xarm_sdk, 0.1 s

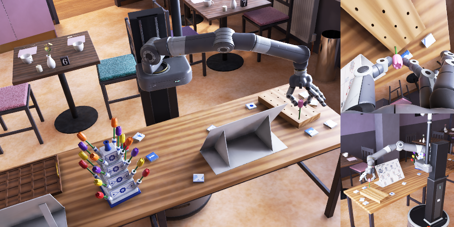R 353 718 154, 12 7 -99, 45 88 12, 22, tips 0 -24 176, 30 113 166, 0 21 178, -30 113 166. Base. Camera 1730 -144 1296, -79 9 -60, 19 98 -10
arm.set_servo_cartesian([352.5, 718.5, 153.9, 173.1, 4.0, 152.6])
arm.set_gripper_position(123)
arm.move_thumb(0.0, -24.2, 175.6)
arm.move_index(30.3, 113.2, 165.9)
arm.move_middle(0.0, 21.2, 178.2)
arm.move_ring(-30.3, 113.2, 166.2)
base.move(0.0, 0.0, 0.0)

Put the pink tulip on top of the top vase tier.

arm.set_servo_cartesian([353.4, 714.6, 186.6, 173.2, 4.0, 152.5])
arm.set_gripper_position(39)
arm.move_thumb(0.0, -14.8, 172.4)
arm.move_index(30.3, 105.2, 170.9)
arm.move_middle(0.0, 6.3, 173.2)
arm.move_ring(-30.3, 105.2, 171.1)
